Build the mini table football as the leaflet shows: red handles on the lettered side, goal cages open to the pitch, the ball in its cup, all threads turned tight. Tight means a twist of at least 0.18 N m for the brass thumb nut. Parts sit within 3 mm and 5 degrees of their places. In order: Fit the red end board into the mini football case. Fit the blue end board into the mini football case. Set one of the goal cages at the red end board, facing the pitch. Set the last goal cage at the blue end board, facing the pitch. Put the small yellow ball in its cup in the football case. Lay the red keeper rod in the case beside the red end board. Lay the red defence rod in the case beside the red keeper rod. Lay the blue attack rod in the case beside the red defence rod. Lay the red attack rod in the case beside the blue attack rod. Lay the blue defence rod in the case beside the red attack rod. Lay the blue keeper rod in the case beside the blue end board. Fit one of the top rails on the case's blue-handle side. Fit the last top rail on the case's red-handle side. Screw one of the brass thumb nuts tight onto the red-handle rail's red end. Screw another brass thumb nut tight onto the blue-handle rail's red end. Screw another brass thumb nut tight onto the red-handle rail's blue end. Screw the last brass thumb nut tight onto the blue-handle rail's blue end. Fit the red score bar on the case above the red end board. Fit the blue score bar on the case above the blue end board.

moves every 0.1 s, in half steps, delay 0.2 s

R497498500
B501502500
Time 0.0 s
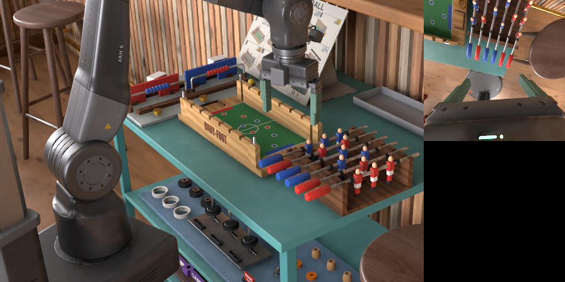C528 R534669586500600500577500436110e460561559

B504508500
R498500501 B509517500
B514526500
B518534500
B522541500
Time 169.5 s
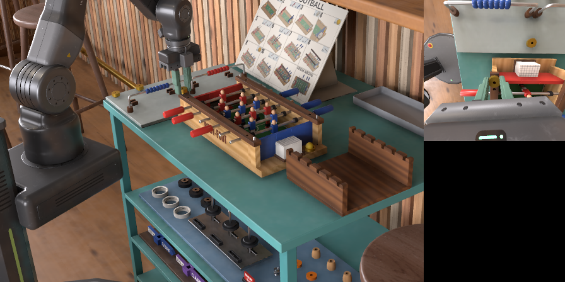C528 R469704710501600500591499541023e425570680

R498498501503622500500
R498498501503620500500
R498498501503620500500
R498498501503620500500
R498498501503620500500
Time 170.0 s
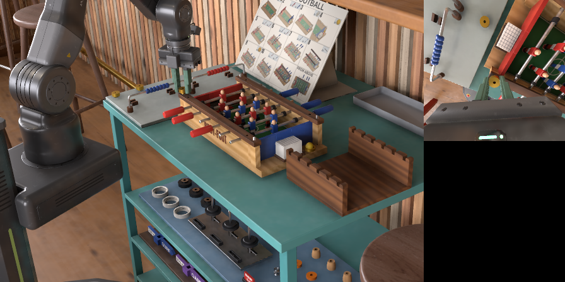C528 R469704710501600500577500436023e425570680

R497498500503620500500
R497498500503620500500
R497498500503620500500
R497498500503622500500
R497498500503622500500
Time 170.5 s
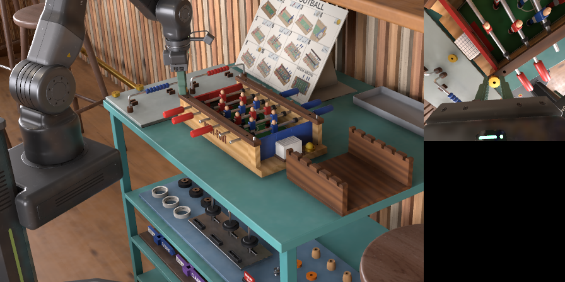C528 R469704710501600500487500401023e425570680

R497498500503620500500
R497500500503620500500
R497500500503620500500
R497498500503620500500
R497498500503612500510
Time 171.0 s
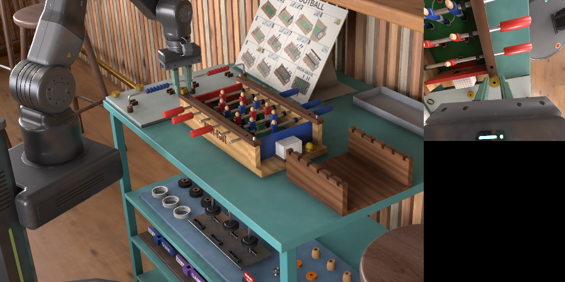C528 R469704710500600500405500468023e425570680

R497498500501572502500
hold
R497498500502504499500
hold
R499500498
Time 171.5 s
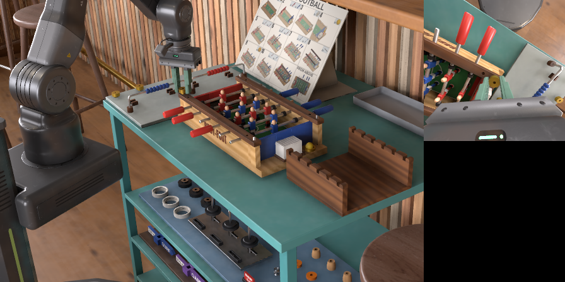C528 R469704710500600500410500543033e425570680

R500500500500492500500
R500498500500450500500
R499498498500406500500
R498498497500384500500
R499500498500380500500
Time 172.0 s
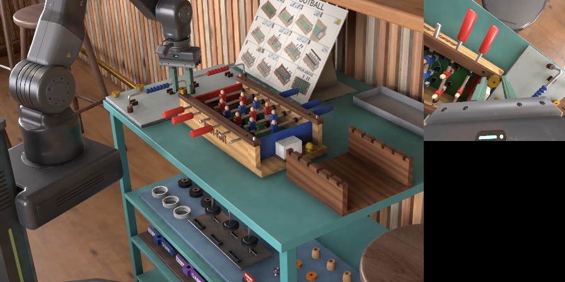C528 R469704710501600501404500529033e425570680

R499500498499380498500
R499500498499380498500
R499498498500380500500
R499498498500380500500
R499498498500380500500
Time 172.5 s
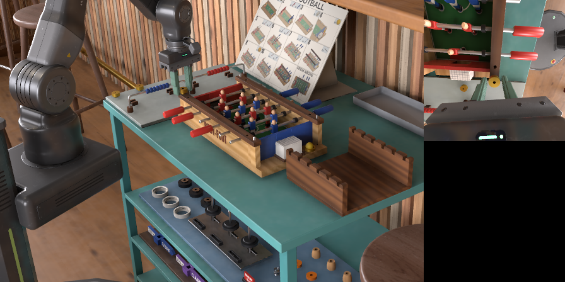C528 R469704710500600501439501421033e425570680

R499498498499380498500
R499500498500380497500
R499500498500378500500
R499498498500380500500
R500498500500380500500
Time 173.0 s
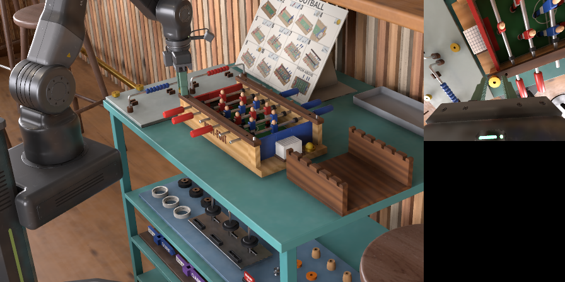C528 R469704710501600501545501411033e425570680

R499498498499380498500
R499500498499380498500
R499500498502380499500
R499498498502380499500
R499498498499380498500
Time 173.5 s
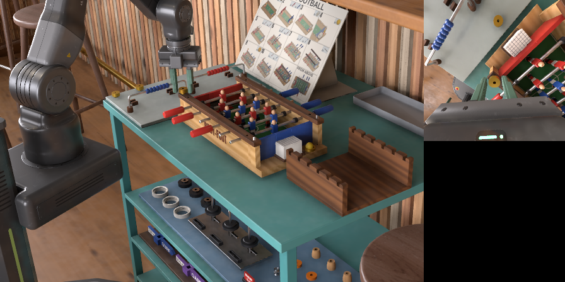C528 R469704710500600500599500490033e425570680

R497498500499378498500
R498498501500380500500
R499498498500380500500
R500500497500380497500
R499500498500380497500
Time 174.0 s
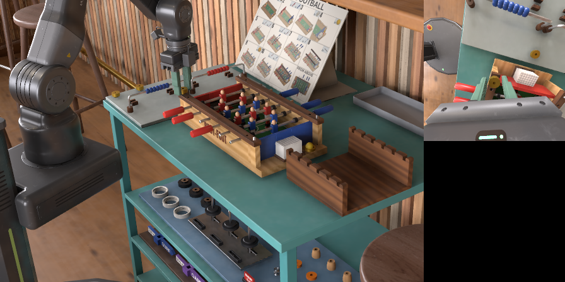C528 R469704710500600501552500585033e425570680

R499498498500380500500
R499498498500388500467
R499500498500428500500
hold
hold
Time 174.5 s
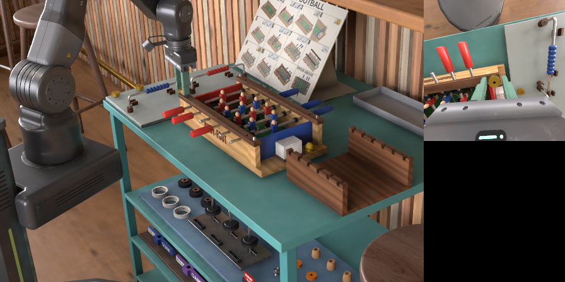C528 R469704710500600501448499586033e425570680

hold
hold
hold
R498498501500550500500
R498498501500600500500
R498498501500618500500
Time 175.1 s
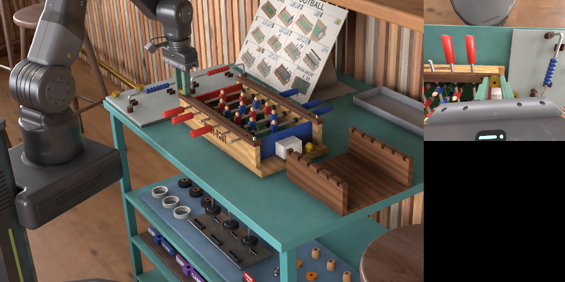C528 R469704710500600500442500582025e425570680

R500498500500620500500
R499498498500622500500
R499498498501622502500
R497498500501620502500
R497498500500620500500
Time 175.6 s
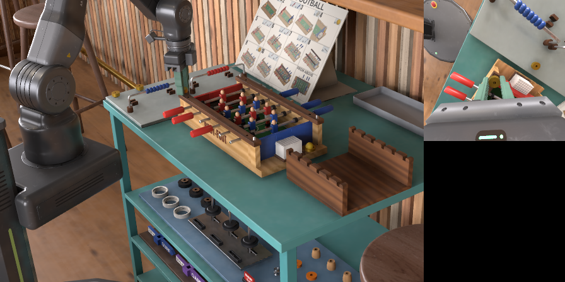C528 R469704710500600500546500589025e425570680

R497498500500620500500
R497498500501620502500
R497498500501620502500
R497498500501620502500
R497498500501620502500
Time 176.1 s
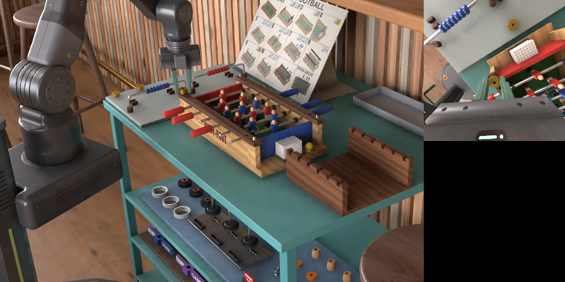C528 R469704710500600501599500487025e425570680

R497498500501622502500
R497498500501622502500
R497498500501620502500
R497498500501620502500
R497498500501620502500
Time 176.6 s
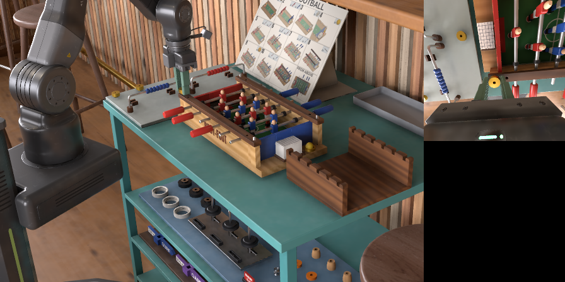C528 R469704710501600500531500405025e425570680

R497498500503620500500
R497498500503620500500
R497498500503620500500
R497498500503622500500
R497498500503622500500
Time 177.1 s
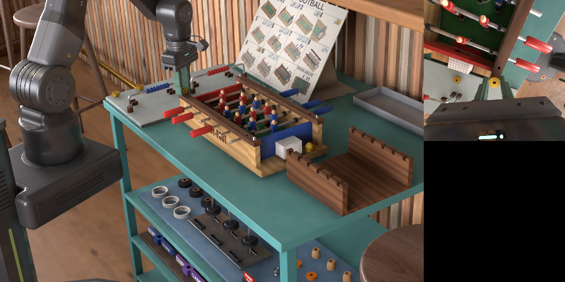C528 R469704710500600500429500430025e425570680

R498498501503620500500
R498498501501620502500
R498498501501612502510
R497498500500572500508
hold
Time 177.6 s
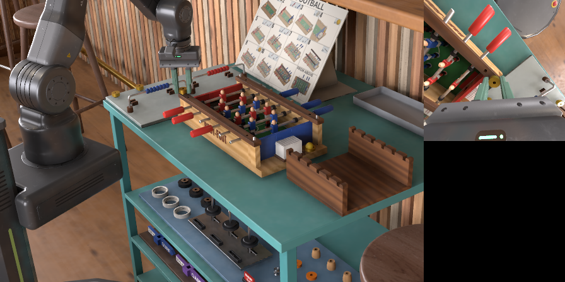C528 R469705710500600500403500523025e425570680

hold
hold
hold
R500500500500492500500
R500500500500452500500
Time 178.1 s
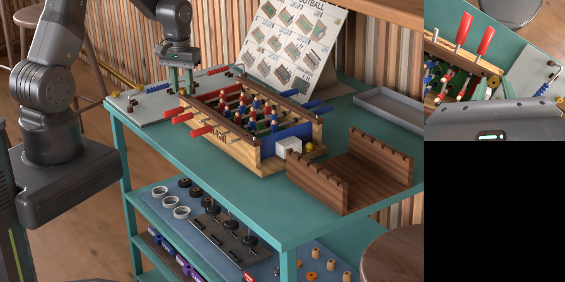C528 R469704710500600500409500542033e425570680

R499498498502406499500
R499498498502384499500
R499498498500380500500
R499500498499380498500
R499500498499380498500
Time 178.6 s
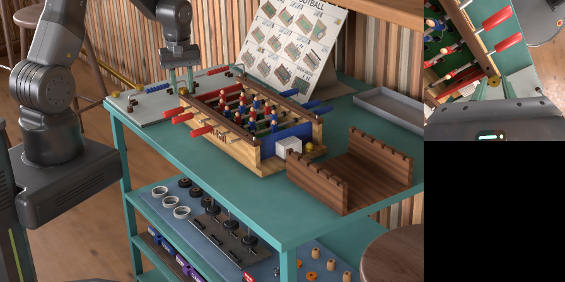C528 R469704710500600501403501476033e425570680

R499498498500380500500
R499498498500380500500
R499498498500380500500
R499498498499378498500
R499500498499378498500
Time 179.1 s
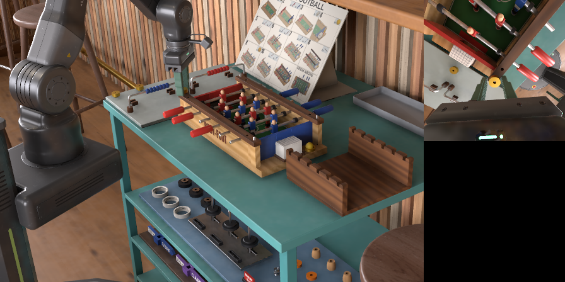C528 R469704710500600501490501400033e425570680

R499500498500380500500
R499498498500380500500
R499498498502380499500
R499498498500380497500
R499498498499380498500
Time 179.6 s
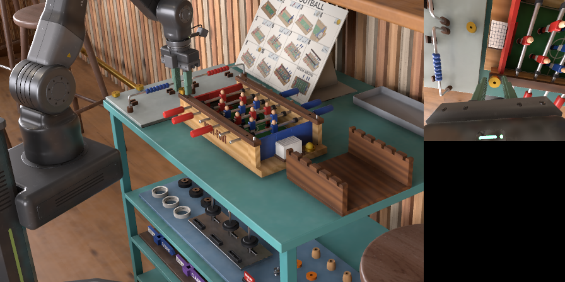C528 R469704710500600501579500439033e425570680

R499498498499380498500
R500500500500380500500
R499500498500380500500
R499500498499380498500
R499498498500380497500
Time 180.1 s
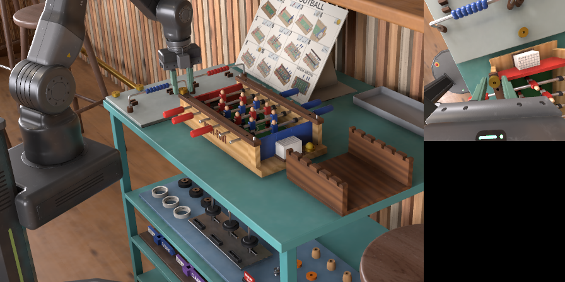C528 R469704710500600501590500544033e425570680

R497498500500380500500
R499498498500380500500
R499500498500380500500
R499498498500380497500
R499498498500388497467
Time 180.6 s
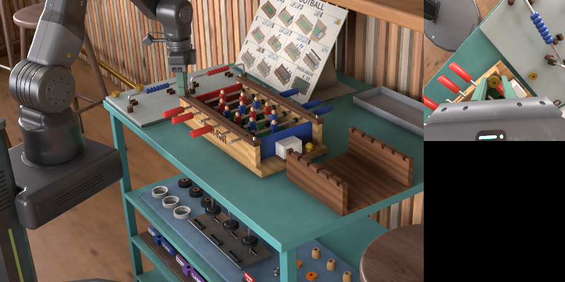C528 R469705710500600501488499599033e425570680

R499498498500428500500
hold
R500500500500496500500
hold
hold
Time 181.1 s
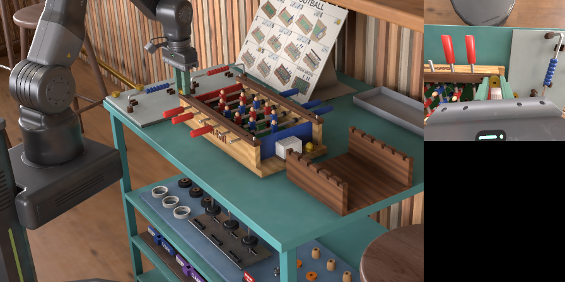C528 R469704710500600500438500579024e425570680

R500500500500550500500
R500500500500600500500
R500500500500620500500
R500500500500622500500
R500500500500622500500
R500500500500622500500
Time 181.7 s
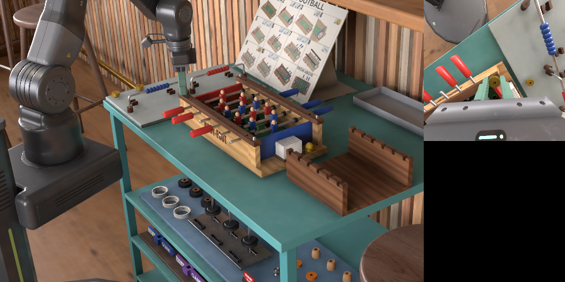C528 R469704710500600500514500599024e425570680

R500500500501622502500
R499500498501620502500
R499500498500620500500
R499500498500620500500
R499500498500620500500
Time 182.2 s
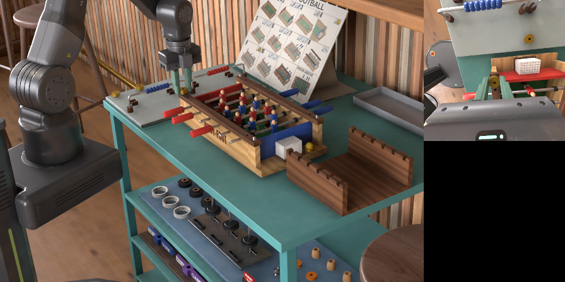C528 R469704710500600501591500541024e425570680

R499500498501620502500
R499500498501620502500
R497500500501622502500
R497500500501622502500
R497500500501620502500
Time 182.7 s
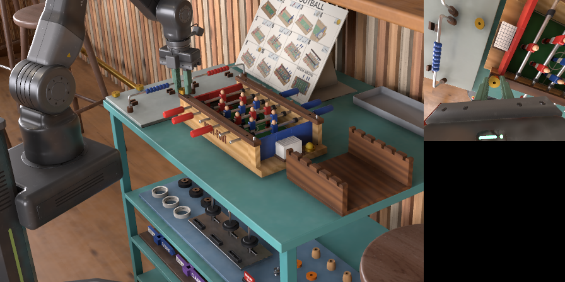C528 R469705710501600501569500428024e425570680

R497500500501620502500
R497500500501620502500
R497500500501620502500
R497500500503620500500
R497500500503620500500
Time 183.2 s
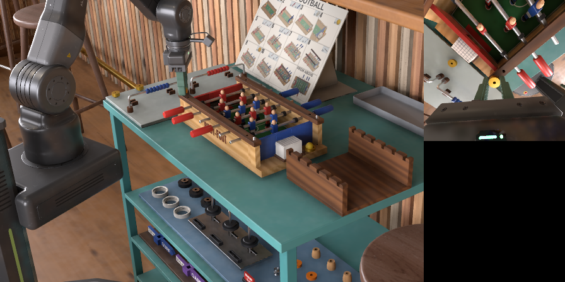C528 R469705710500600500476500403024e425570680

R497500500501622502500
R498500501501622502500
R498500501500620500500
R498500501500620500500
R498500501503612500510
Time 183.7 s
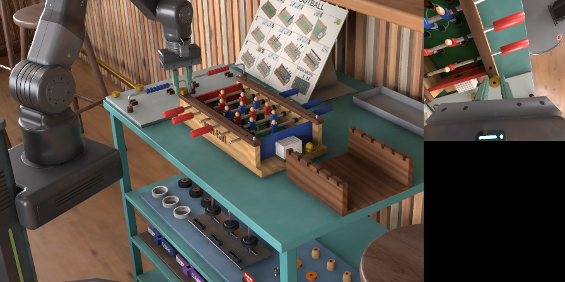C528 R469705710500600500402500479024e425570680

R498500501503572500509
hold
R497500500500504500500
hold
R499498498
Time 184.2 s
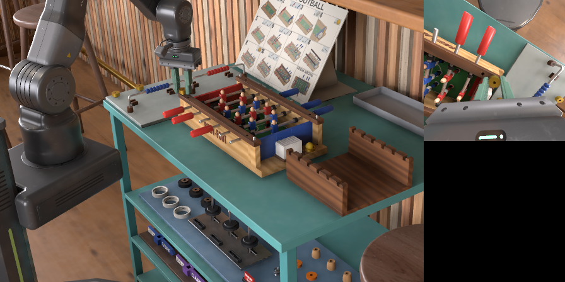C528 R469705710500600501410500543033e425570680

R500498500500492500500
R500498500500454500500
R499498498500410500500
R499498498500390500500
R499498498500388497500
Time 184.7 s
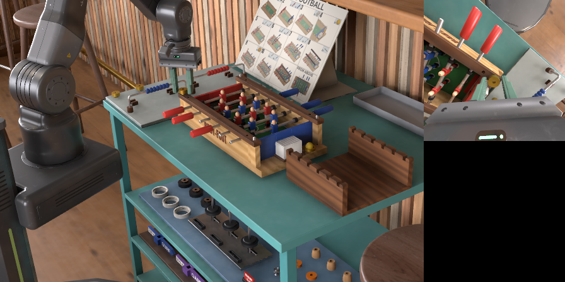C528 R469705710500600501402500521033e425570680

R499500498500388497500
R499500498500386500500
R499500498500386500500
R499498498499388498500
R499498498499388498500
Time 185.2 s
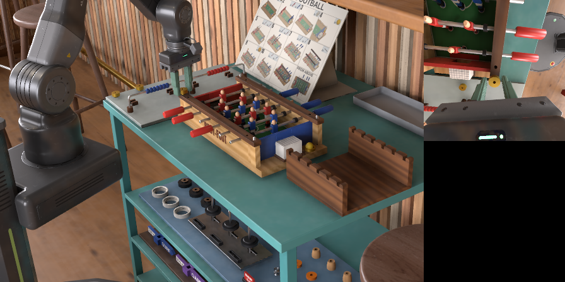C528 R469705710500600501433501425033e425570680

R499498498500386500500
R499500498500386500500
R499498498500388500500
R499498498499388498500
R499498498499386498500
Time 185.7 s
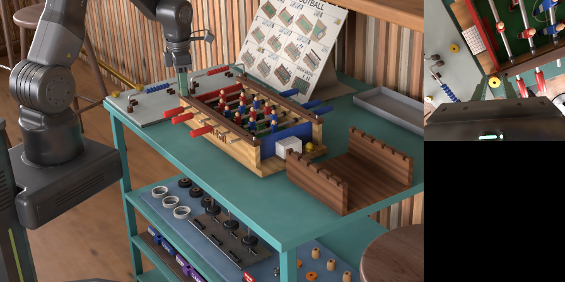C528 R469705710500600501541501409033e425570680

R497500500500386500500
R500500500500388500500
R499500498502388499500
R499498498500394497467
R499498498499434498500
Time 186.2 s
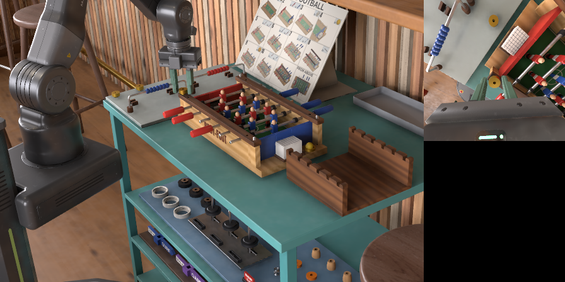C528 R469705710500600501598500480033e425570680

R499498498500476500500
hold
hold
hold
R499498498500508500500
R499498498500544500500
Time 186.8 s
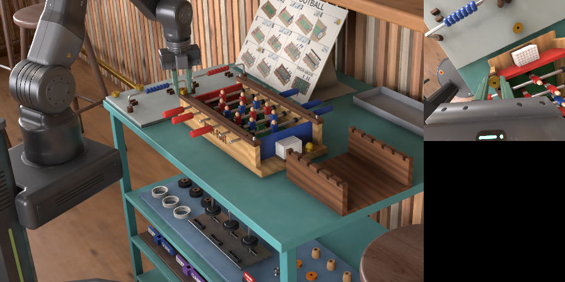C528 R469705710500600501598500520025e425570680

R499498498500582500500
R499498498501600502500
R499498498501604502500
R499498498501604502500
R497498500501596502500
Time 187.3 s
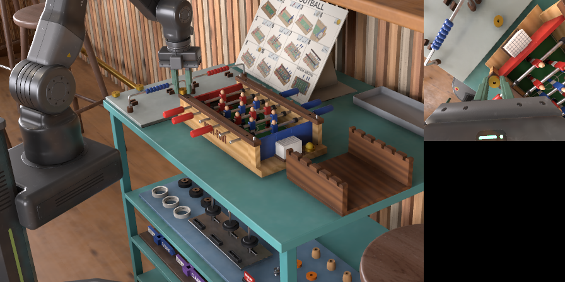C528 R469705710501600501595500470025e425570680

R497498500501562502500
hold
hold
hold
R497498500501542502500
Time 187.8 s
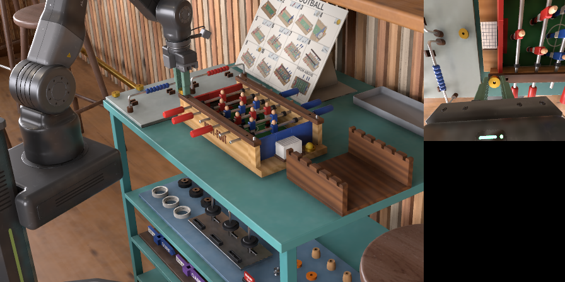C528 R469705710501600500557500418025e425570680

R497498500501584502500
R497498500501598502500
R497498500501600502500
R497498500501602502500
R497498500503602500500
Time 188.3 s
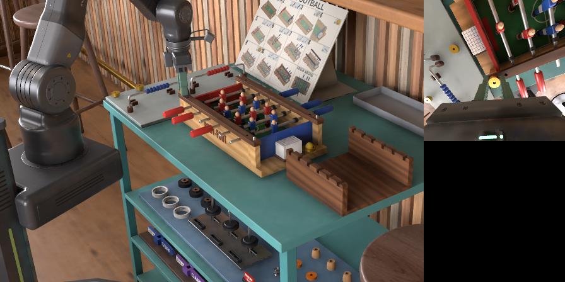C528 R469705710501600500513500401025e425570680

R498498501503602500500
R500498500500596500500
R500498500500572500500
R499498498500500500500
hold
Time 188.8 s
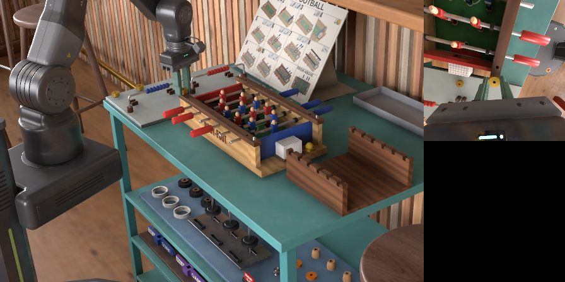C528 R469705710500600500424500435023e425570680

hold
hold
hold
R499498498500504500500
R499498498500532500500
R499498498500564500500
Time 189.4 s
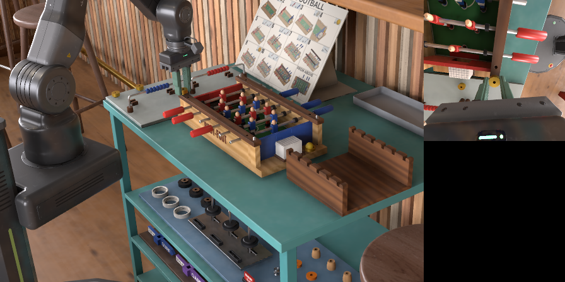C528 R469705710500600500428500430023e425570680

R499498498500580500500
R499500498500580500512
R499500498500552500500
hold
hold
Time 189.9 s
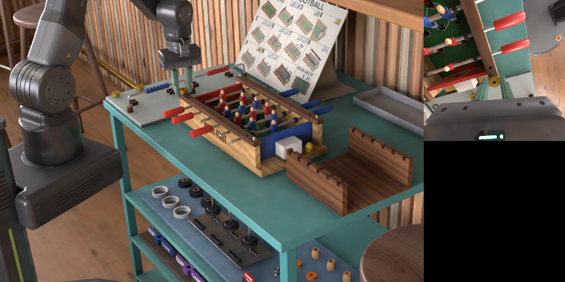C528 R469705710500600500403500474025e425570680

R499496498
R499486498
R499476498
R499476498
R498480501502498499500
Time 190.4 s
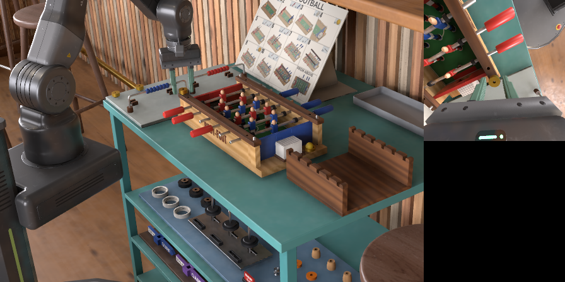C528 R469703710500600500402500483036e424569679

R502488506502484499500
R505494514500468500500
R508498526500442500500
R514500537500418500500
R515500543499404498500
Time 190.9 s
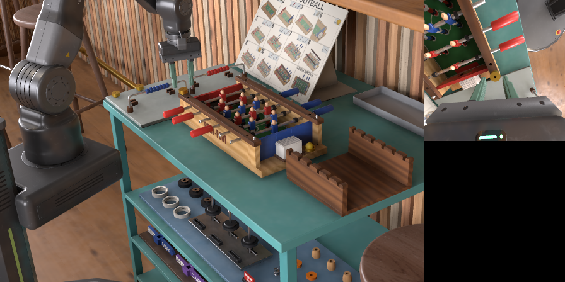C528 R470700712500600501404500471036e423568678

R517498545499400498500
R517498545500396500500
R518498546500396500500
R517500545500396500500
R517502545500396500500
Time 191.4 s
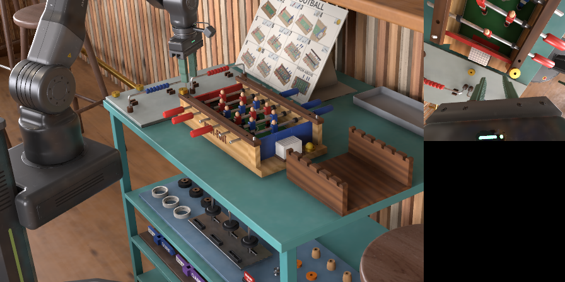C528 R474700723500600500460500408036e425572684

R517512545500396500500
R517526545500398500500
R516546540500404500500
R515560536502416499500
R510566525502440499500
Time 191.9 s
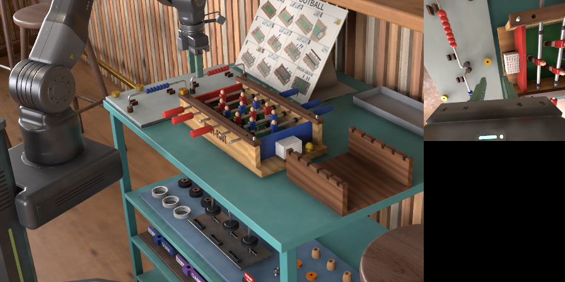C528 R479703736500600500552500415036e429579693

R505562514500464500500
R501544504500484500500
R498524501
R499508498
hold
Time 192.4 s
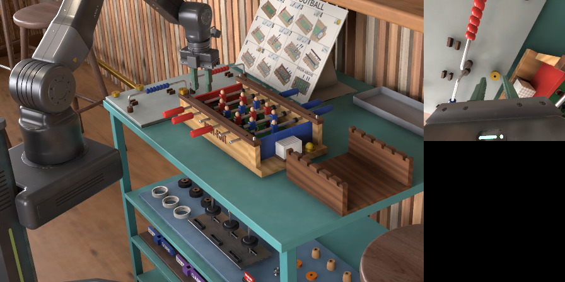C528 R481718742500600500586500449036e435589703

hold
hold
R500510497
R502522496
R500524497
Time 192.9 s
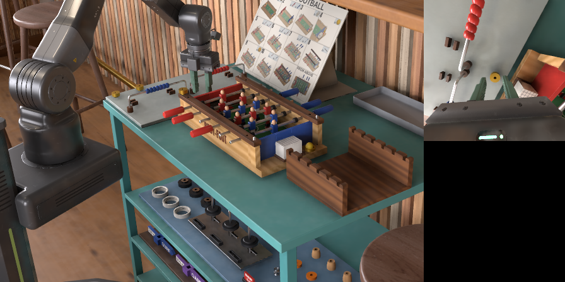C528 R482721742500600500586500449036e436591704

R500518500
R500512500502500499500
R499504498502500499464
hold
R499498498
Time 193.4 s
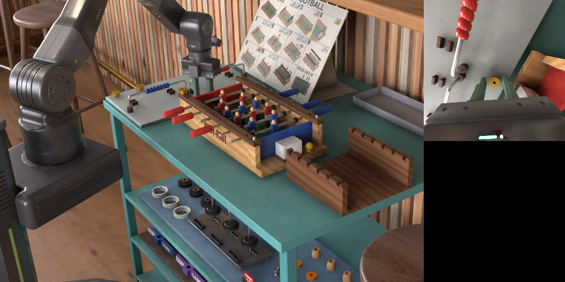C528 R482725742500600500586500449036e437593705

hold
hold
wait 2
R499490498
R502478499500498500500
R508456497500490500500
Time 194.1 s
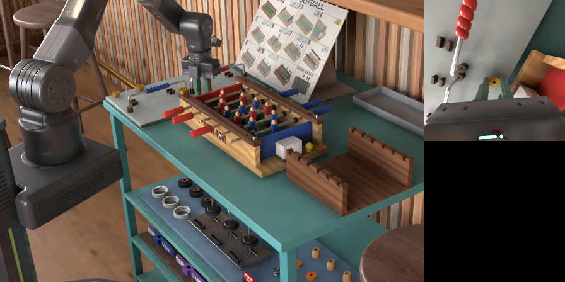C528 R482725742500600501586500449023e437593705

R515436494500478500500
R530422491500456500500
R546420490500434500500
R561430486499420498500
R567446485499410498500
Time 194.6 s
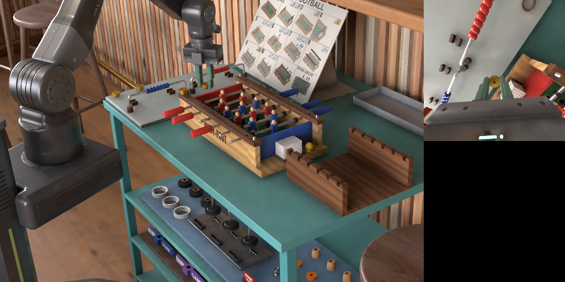C528 R485712741500600501594500466023e436587699

R567466485500406500500
R565486484500408500500
R557496484499420498500
R548498488499434498500
R530498491500454500500
